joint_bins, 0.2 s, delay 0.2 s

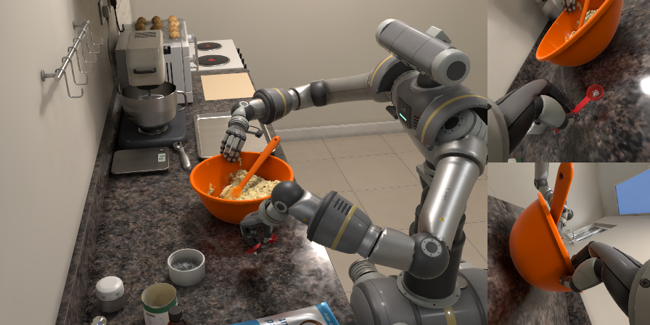R joints 65 55 -56 88 -39 48 79, 634 -161 1019, 44 55 -71, -11 81 57, 0, tips 13 30 104, 18 41 105, 4 43 105, -11 46 103, -23 39 91. L joints 58 49 -39 100 74 -72 -20, 611 208 971, 4 2 -100, -60 80 0, 6, tips 15 -28 105, 17 -48 107, 4 -47 104, -9 -36 47, -18 -35 42. Torso joints 236. Camera 766 1288 1769, -10 -88 -46, -99 13 -3

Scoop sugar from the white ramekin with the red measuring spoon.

128 128 128 128 128 128 128 0 128 128 128 128 128 128 128 128 128 128 128 128 128 128 128 139 123 123 127 107 130 119 0 126 128 128 127 129 127 128 128 128 128 128 128 128 128 128 128
